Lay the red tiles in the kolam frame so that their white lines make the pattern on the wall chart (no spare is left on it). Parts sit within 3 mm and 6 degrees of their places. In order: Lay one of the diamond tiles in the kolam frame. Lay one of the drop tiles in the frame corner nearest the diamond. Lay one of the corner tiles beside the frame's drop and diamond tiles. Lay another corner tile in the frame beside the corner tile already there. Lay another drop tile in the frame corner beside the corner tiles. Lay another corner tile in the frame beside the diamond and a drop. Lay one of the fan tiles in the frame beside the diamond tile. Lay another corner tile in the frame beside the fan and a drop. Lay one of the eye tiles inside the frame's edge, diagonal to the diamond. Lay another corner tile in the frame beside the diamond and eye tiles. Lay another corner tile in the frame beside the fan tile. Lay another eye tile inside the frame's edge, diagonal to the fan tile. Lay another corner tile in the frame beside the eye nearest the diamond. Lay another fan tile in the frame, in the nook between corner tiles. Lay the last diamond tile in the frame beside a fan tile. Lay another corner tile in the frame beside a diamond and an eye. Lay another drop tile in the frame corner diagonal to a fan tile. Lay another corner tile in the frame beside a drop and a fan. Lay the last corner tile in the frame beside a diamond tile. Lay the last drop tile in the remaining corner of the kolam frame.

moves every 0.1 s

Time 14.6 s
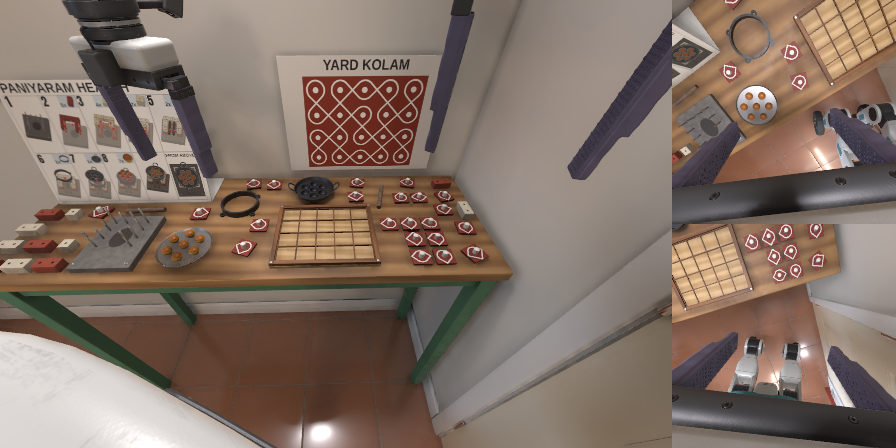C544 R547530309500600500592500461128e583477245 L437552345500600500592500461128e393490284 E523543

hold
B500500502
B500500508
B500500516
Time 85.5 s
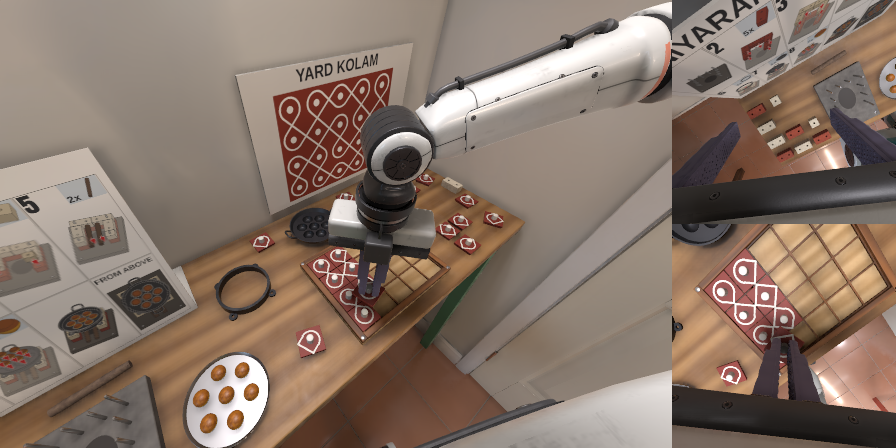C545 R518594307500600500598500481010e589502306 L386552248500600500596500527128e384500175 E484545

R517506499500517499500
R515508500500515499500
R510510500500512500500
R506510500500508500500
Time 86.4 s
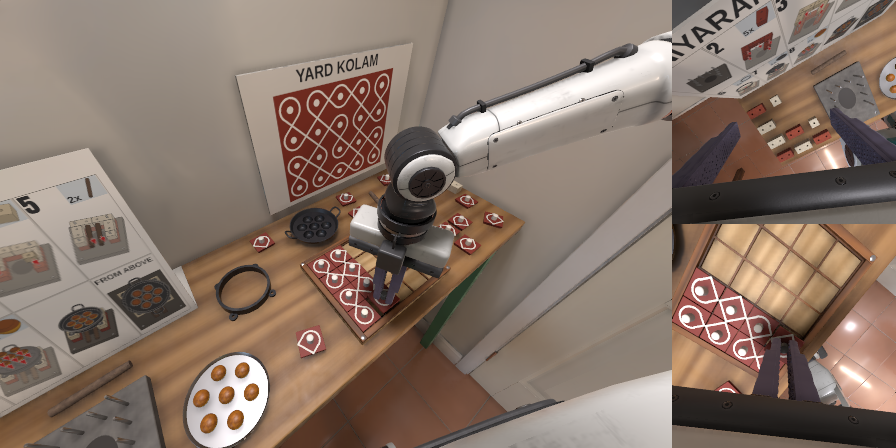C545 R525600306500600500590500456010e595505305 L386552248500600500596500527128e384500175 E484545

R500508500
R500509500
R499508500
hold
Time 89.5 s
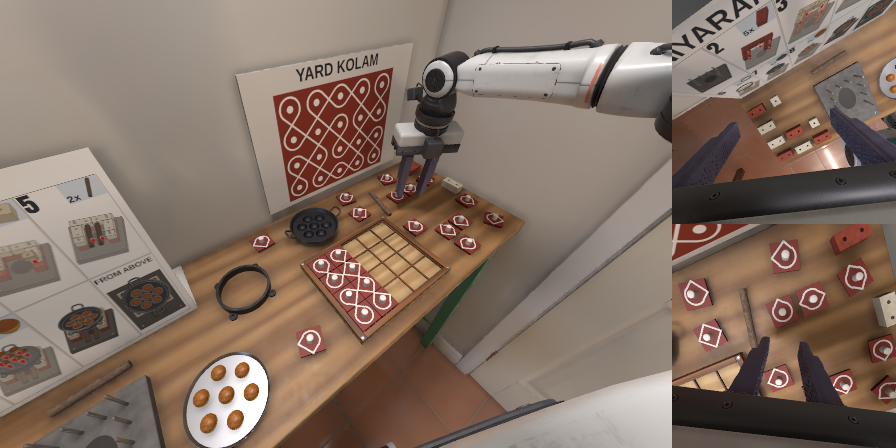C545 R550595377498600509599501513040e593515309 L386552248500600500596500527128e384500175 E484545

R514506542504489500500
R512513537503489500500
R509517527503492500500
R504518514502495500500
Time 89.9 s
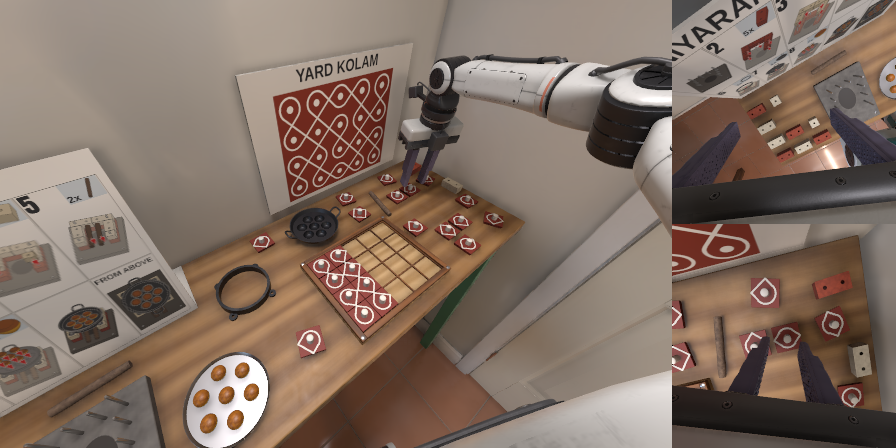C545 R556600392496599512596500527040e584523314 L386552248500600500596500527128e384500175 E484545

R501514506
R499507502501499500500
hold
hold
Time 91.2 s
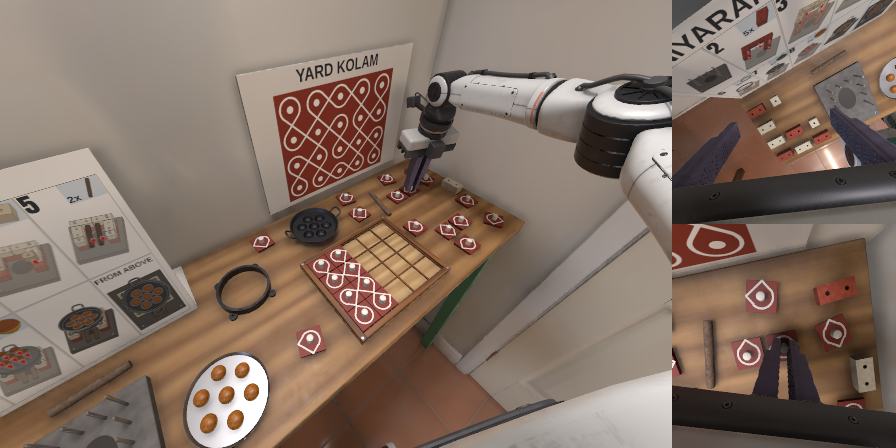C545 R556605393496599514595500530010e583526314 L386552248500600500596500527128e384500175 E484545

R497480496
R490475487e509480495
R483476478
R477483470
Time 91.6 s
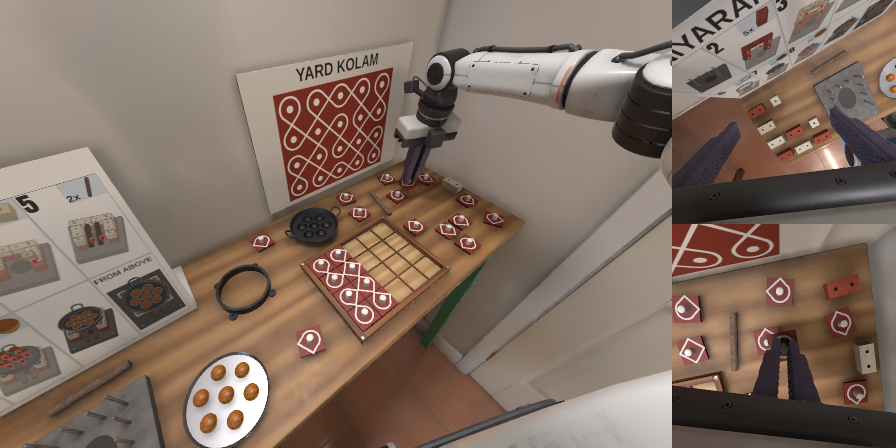C545 R550594387496599515595499530010e588518312 L386552248500600500596500527128e384500175 E484545

R474490466499500500500
R472496464
R471499463e505488495
R471500463
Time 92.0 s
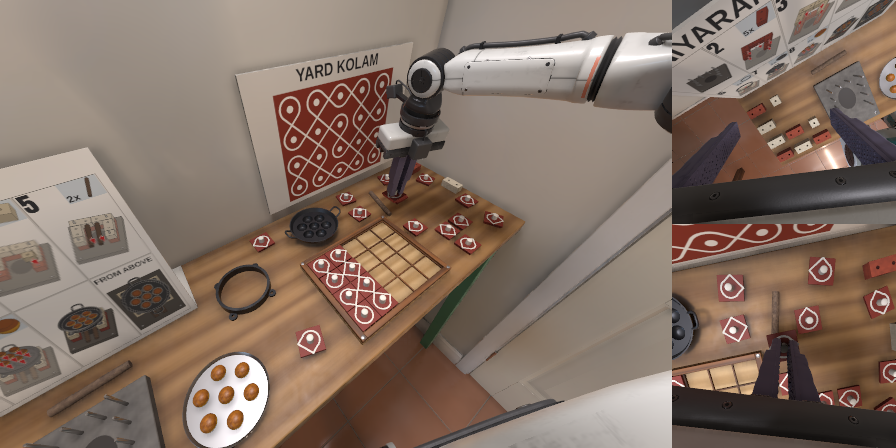C545 R538593371496599514595499530010e592513309 L386552248500600500596500527128e384500175 E484545

R472500463
R472501464
R471500464
R471501463e491491501
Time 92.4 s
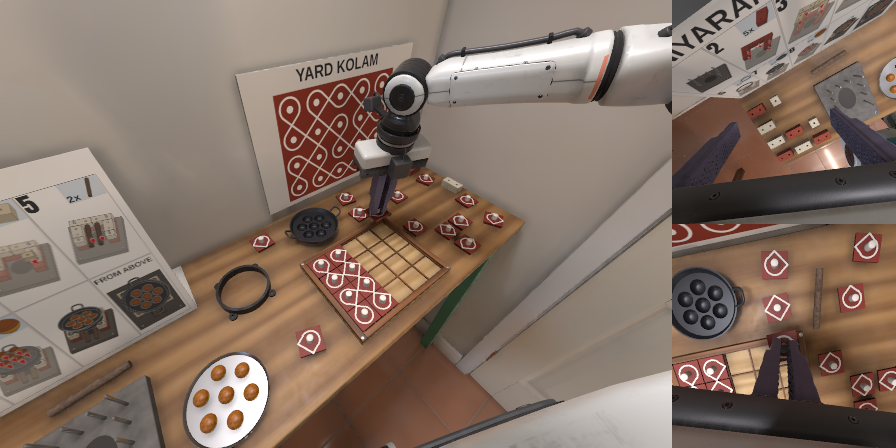C545 R525593355496599514595499530010e592510308 L386552248500600500596500527128e384500175 E484545

R472502464e488490501
R474506467
R478510472
R485513481
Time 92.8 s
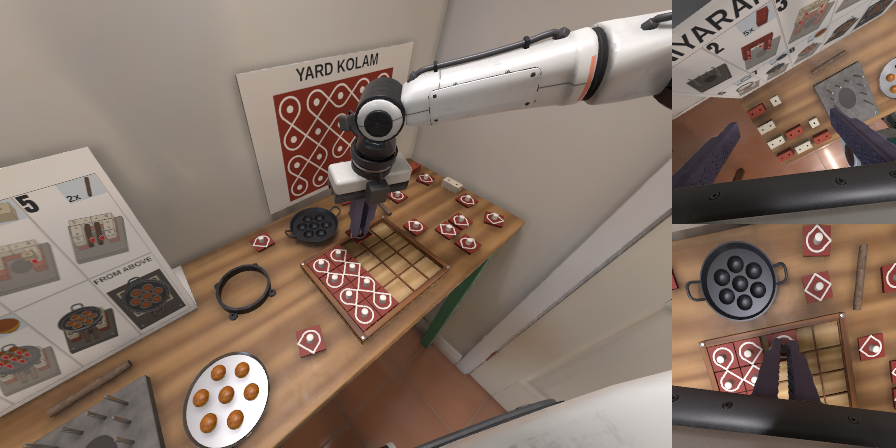C545 R515596341496599514595499530010e586507309 L386551248500600500596500527128e384500175 E484545

R492514489
R497509495
hold
hold
R500504500
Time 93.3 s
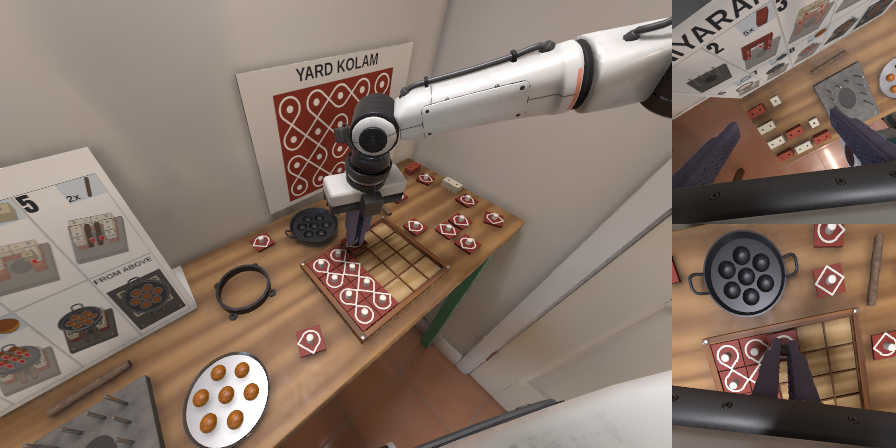C545 R513599339496599514595500530010e585508310 L386551248500600500596500527128e384500175 E484545

R500508500
R500509501
R500508501
hold
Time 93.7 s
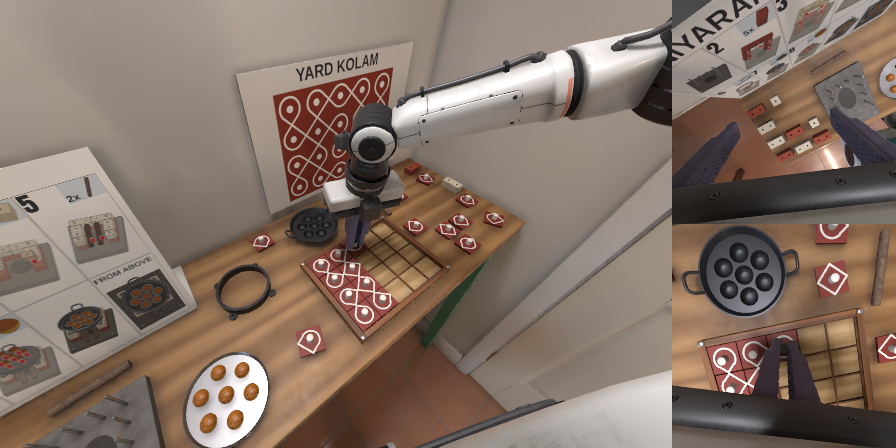C545 R513602340496599513595500530010e584510311 L386551248500600500596500527128e384500175 E484545

hold
R500501500500500500530
hold
hold
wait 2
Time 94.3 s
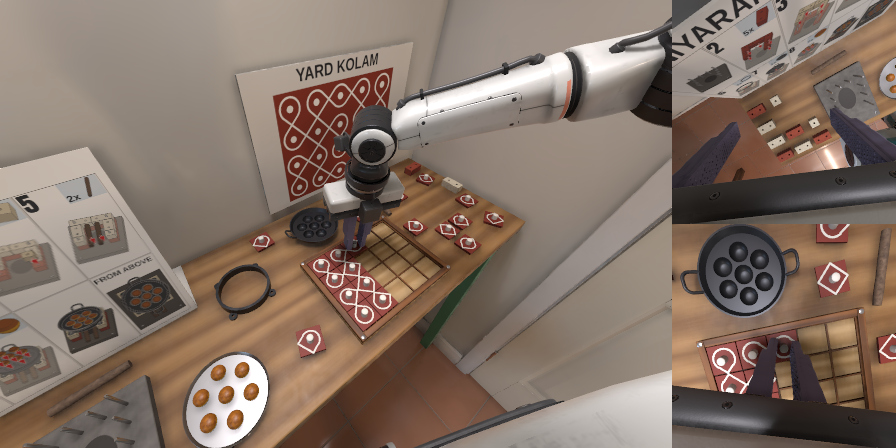C545 R513603340496599514595500530029e584510311 L386551248500600500596500527128e384500175 E484545

R500500500
R500498500
R497490500500499500500
R491483501500497500500e494491499
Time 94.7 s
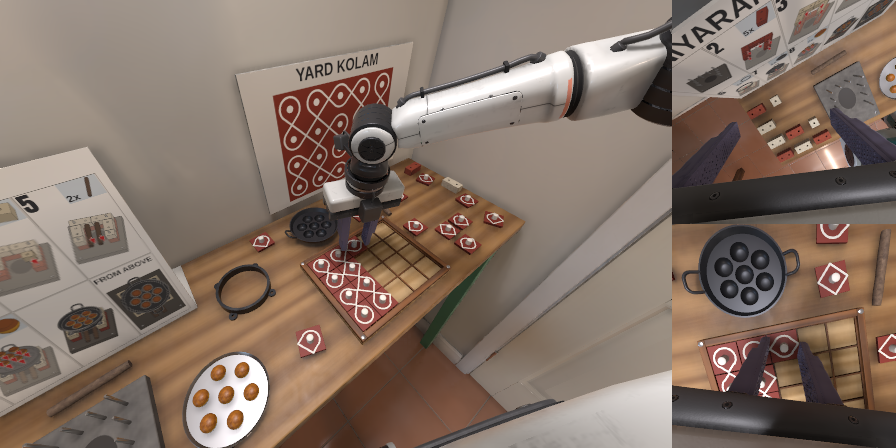C545 R513601340496599514595500530040e584509311 L386551248500600500596500527128e384500175 E484545

R478482502500495500500e482491502
R465486503500493500500e470495505
R455492504500492500500e461500507
R451497505500492500500e456505507
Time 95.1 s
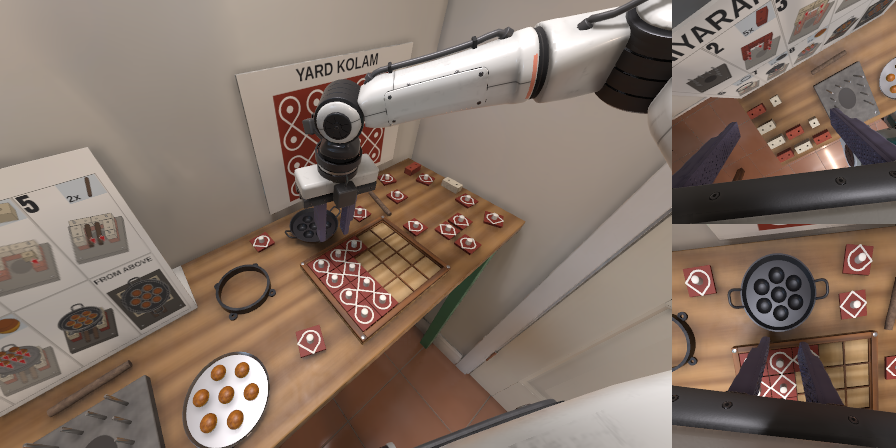C545 R502595341495599513592500538040e572507313 L386552248500600500596500527128e384500175 E484545

R450499505500492500500e454508505
R450500504500492500500e455510502
R450501504500492501500e455511499
R451504505501492501500e455512496
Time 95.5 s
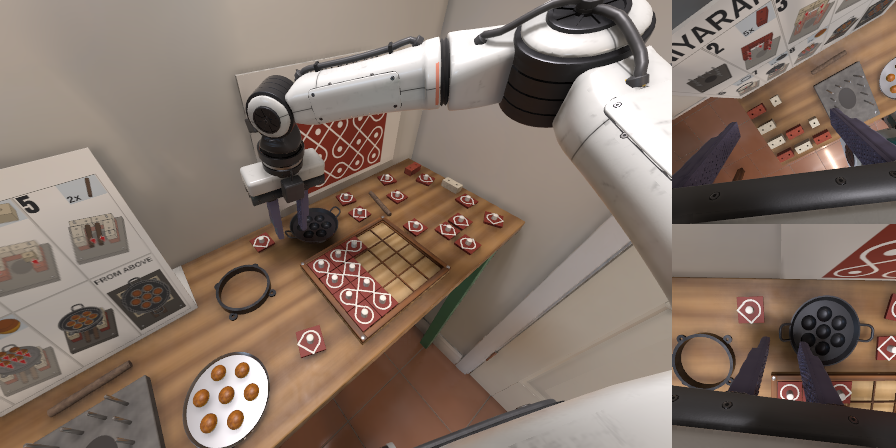C545 R477595343494599511586500551040e551511314 L386552248500600500596500527128e384500175 E484545

R456510505501492501500
R465515504501492501500
R479518503501495501500
R491517502501497501500
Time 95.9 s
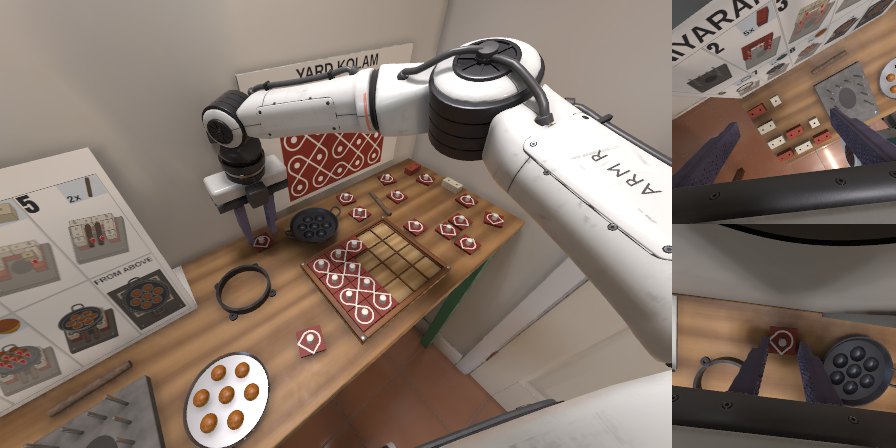C545 R462600344492599511581500559040e536519311 L386552248500600500596500527128e384500175 E484545

R498511501
hold
hold
hold
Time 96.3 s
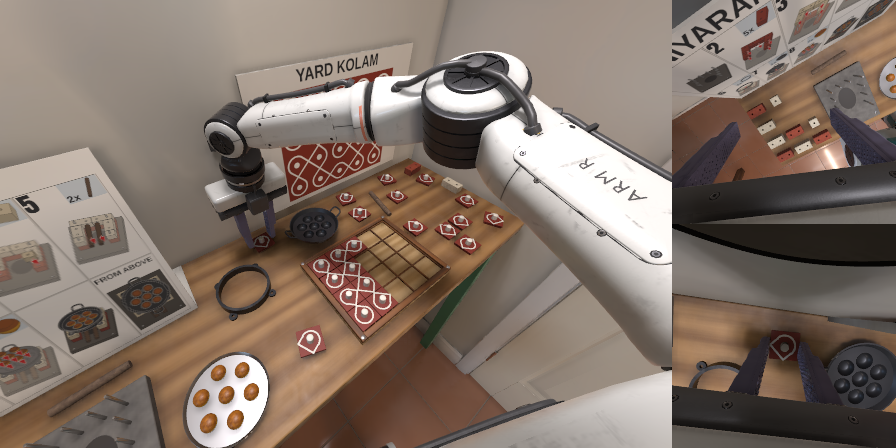C545 R461604345491599511580500560040e536521312 L386552248500600500596500527128e384500175 E484545

R501502501500500500460
R501504500
hold
R500501500
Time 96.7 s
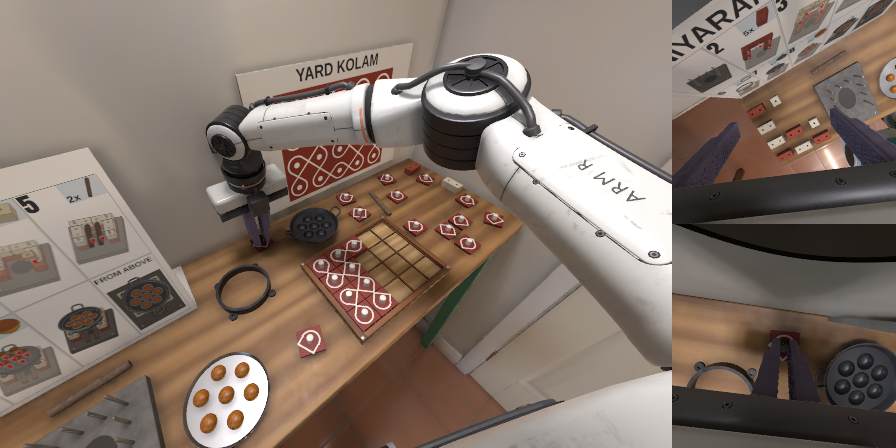C545 R461605345491599511580500560010e536521312 L386552248500600500596500527128e384500175 E484545

hold
hold
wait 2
R501491499
R505481498
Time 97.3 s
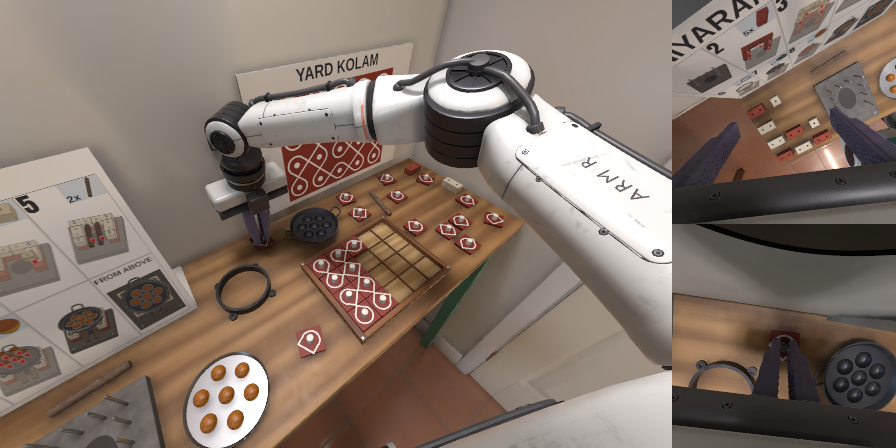C545 R462602344491599511580500560010e536521312 L386552248500600500596500527128e384500175 E484545

R516475497500501500500e518479502
R527475494
R538482491
R544491489
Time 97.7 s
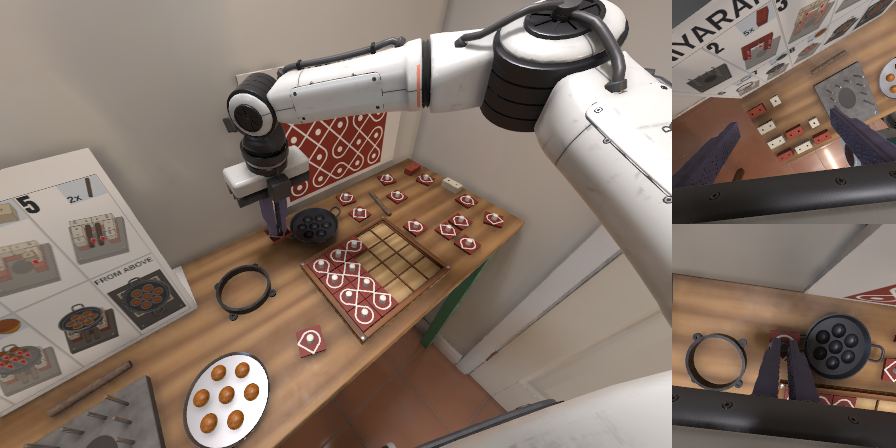C545 R475593341491599512580500560010e549512313 L386552248500600500596500527128e384500175 E484545

R547497490499501499500e545488501
R547499489e544489498
R547500489499501499500e545492496
R548500489e545495494
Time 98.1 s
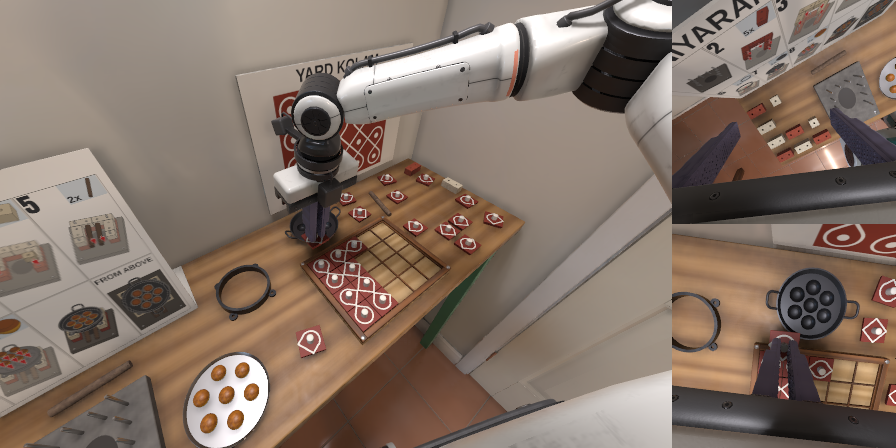C545 R493593337491599512581500559010e570507313 L386552248500600500596500527128e384500175 E484545

R548501489e545498491
R546503489e544500489
R543507490499501499500e539503489
R536509492e532505490
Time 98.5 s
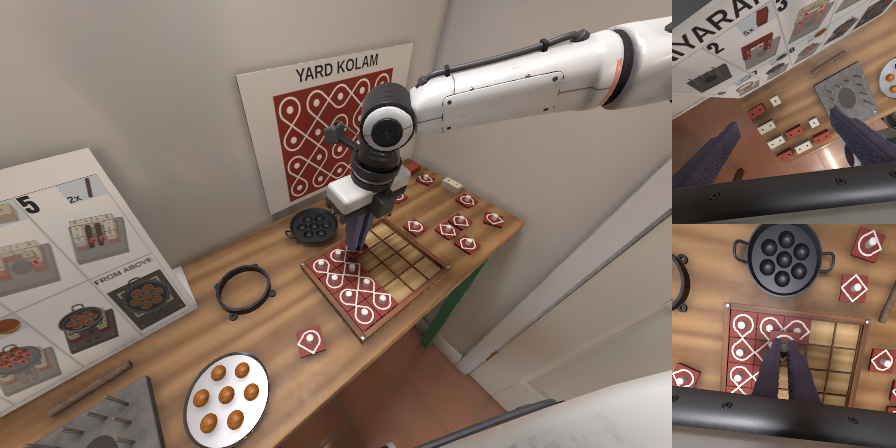C545 R515595332491599511581500558010e589507308 L386552248500600500596500527128e384500175 E484545

R525513495500501499500e520505493
R513514497e511505497
R505509499
R502503500
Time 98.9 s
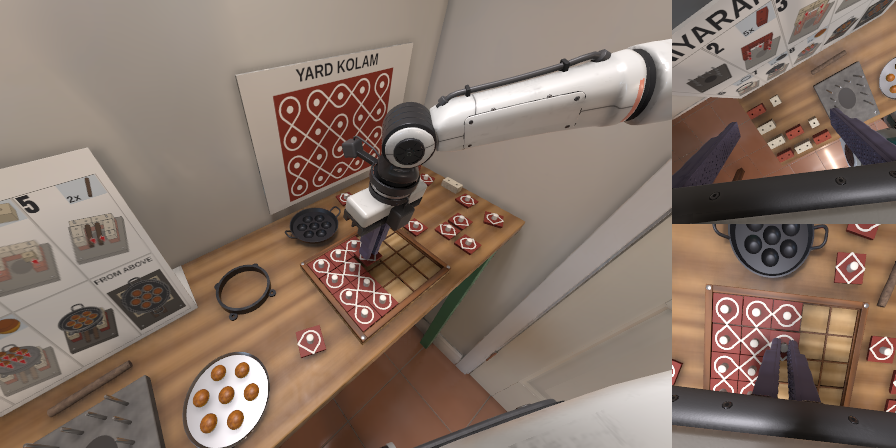C545 R520599331492599512582500558010e595509306 L386552248500600500596500527128e384500175 E484545

hold
hold
R500504500
R500508499
R500509499
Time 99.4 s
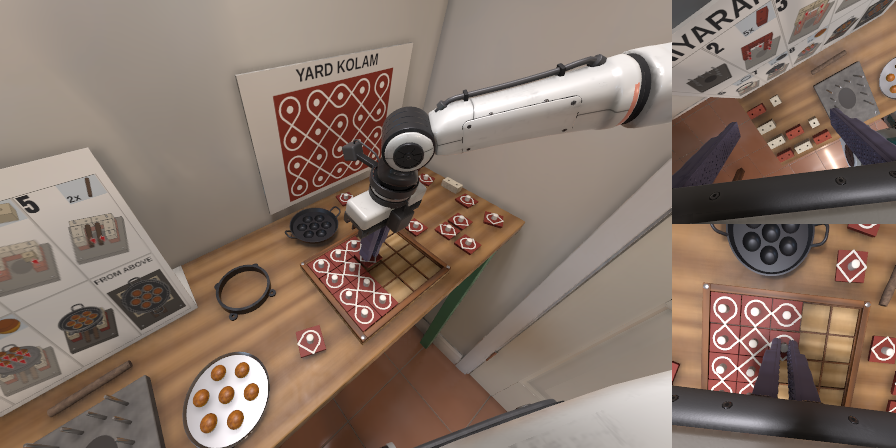C545 R520600331492599512582500558010e595510307 L386552248500600500596500527128e384500175 E484545

R500507500
R500504501
R500502500
hold
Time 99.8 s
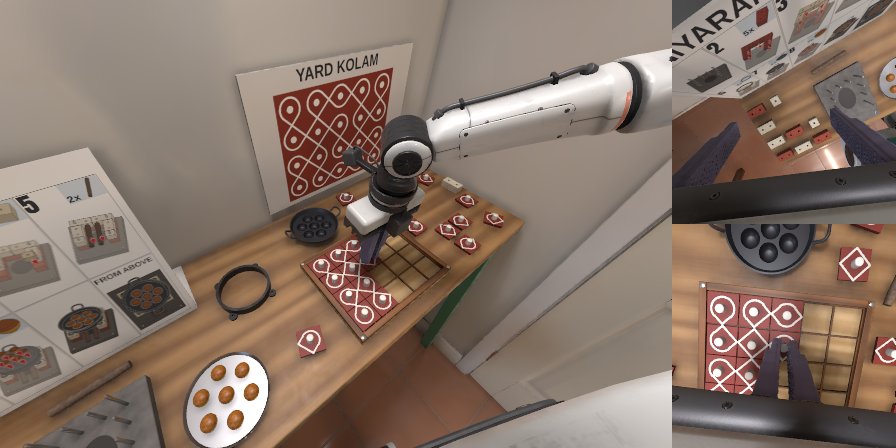C545 R520603331492599512582500558010e595511307 L386552248500600500596500527128e384500175 E484545

hold
R500501500499500500530
hold
hold
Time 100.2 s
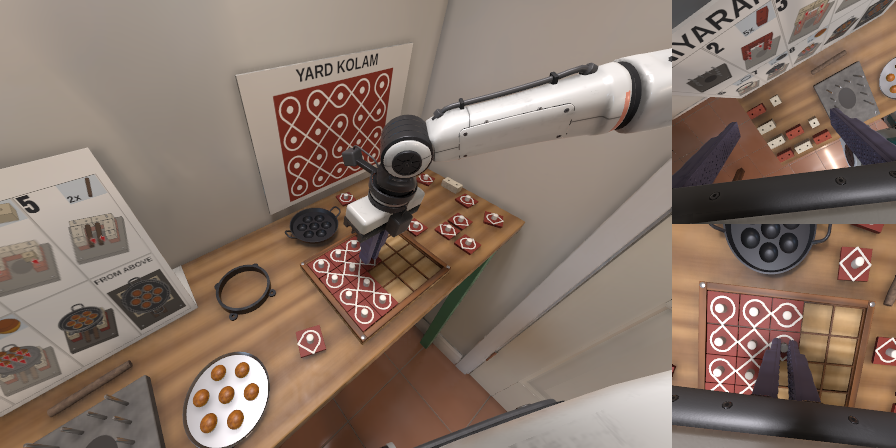C545 R520603331492599511582500558010e595511307 L386552248500600500596500527128e384500175 E484545

hold
hold
R500500500
hold
hold
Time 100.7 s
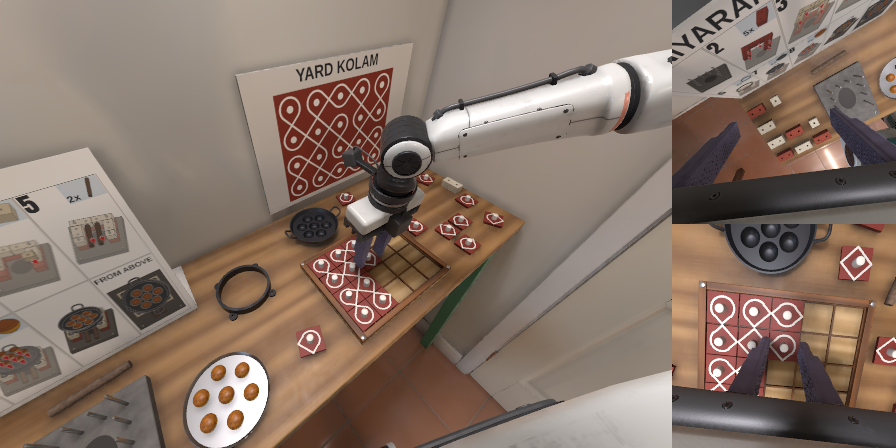C545 R520603331492599511582500558040e595511307 L386552248500600500596500527128e384500175 E484545

R500494502
R499486505
R497482515
R494484529500499500500
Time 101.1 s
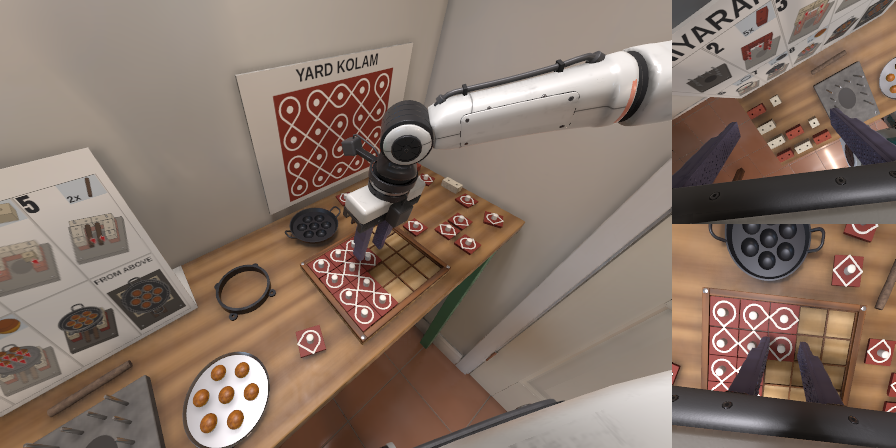C545 R520599332492599511582500558040e594510307 L386552248500600500596500527128e384500175 E484545

R492489541e483499507
R491495547500499500500e479502509
R490498550e475507511
R489499552501499500500e471510512
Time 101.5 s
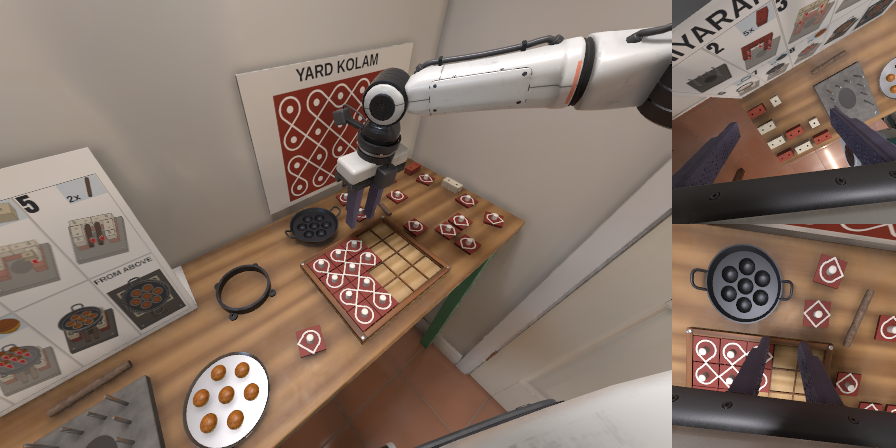C545 R516595353492599510581501559040e585511311 L386552248500600500596500527128e384500175 E484545

R490501552e467512512
R490503551e464515511
R491507548e463519509
R492512542502499500500e463521507
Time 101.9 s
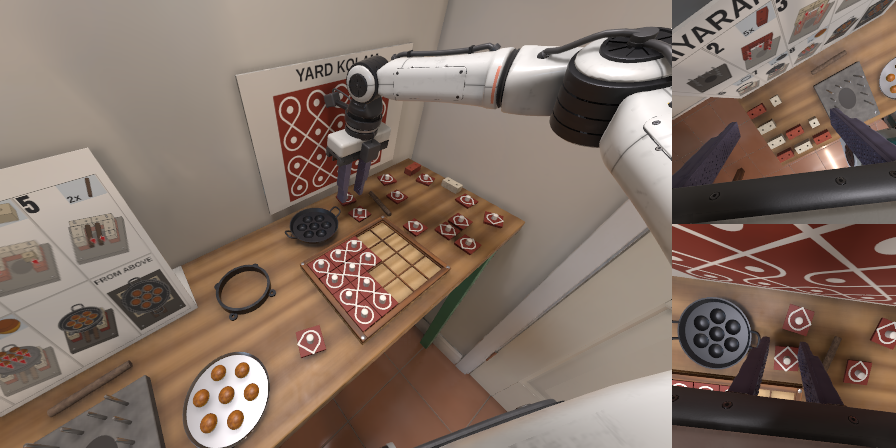C545 R512596375492599510581501559040e569518316 L386552248500600500596500527128e384500175 E484545

R494516529e471518504
R497519515
R499515506
R500507502
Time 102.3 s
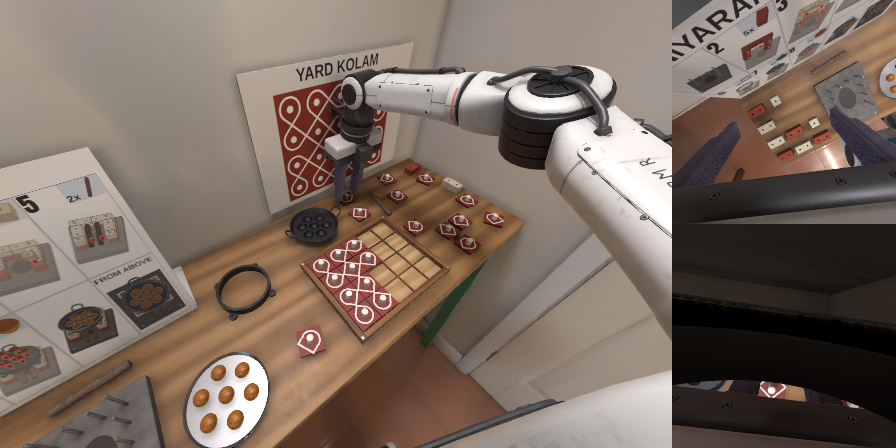C545 R510603383492599511580500560040e561525317 L386552248500600500596500527128e384500175 E484545

hold
R501500500500499500500
hold
R500501500500500500500
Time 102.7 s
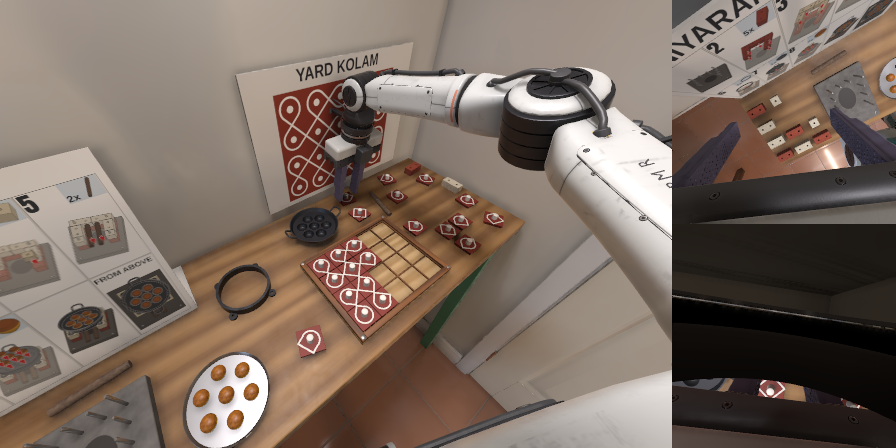C545 R510603383492599511579500561040e561525317 L386552248500600500596500527128e384500175 E484545

hold
R500501500500500500460
R500502500
R500504500
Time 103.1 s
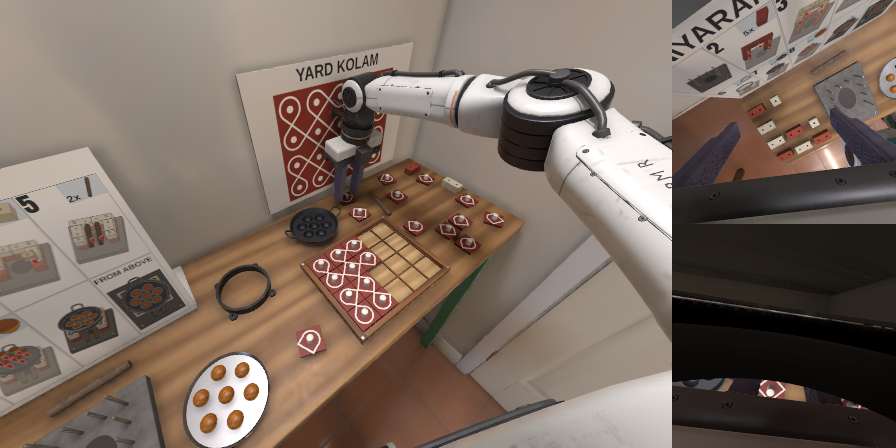C545 R510604383492599511580500561040e561525317 L386552248500600500596500527128e384500175 E484545

hold
R500501500
hold
hold
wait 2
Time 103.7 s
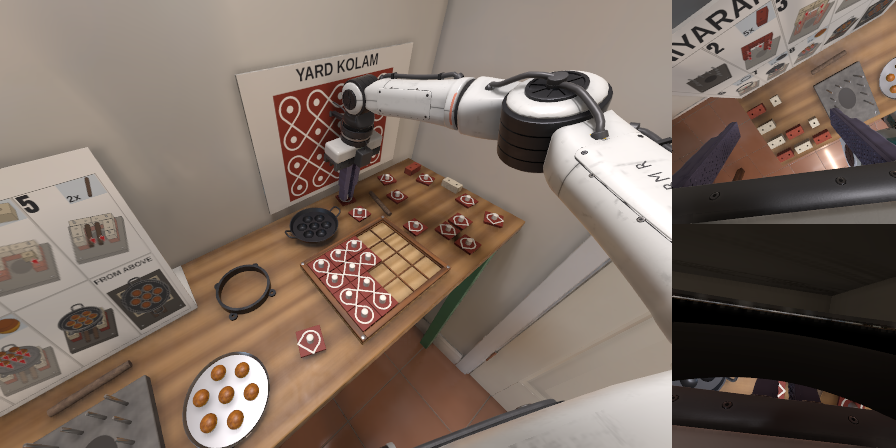C545 R510605383492599511579500561010e561526317 L386552248500600500596500527128e384500175 E484545

R501490498500499500500
R502479495500498500500
R504474484500497500500
R507476471500496500500
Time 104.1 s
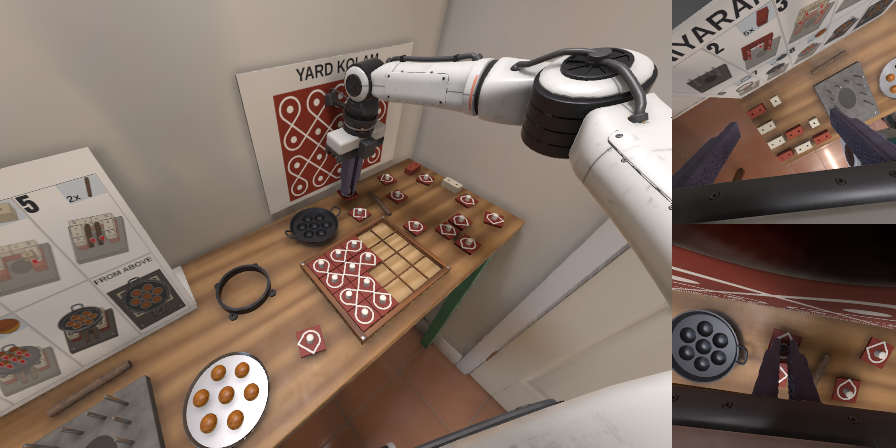C545 R512596378492599512577499563010e566521316 L386552248500600500596500527128e384500175 E484545

R511484460499496500500e540477491
R513491453499497500500e540480489
R513497450499497500500e538486488
R514500450498497500500e535490487
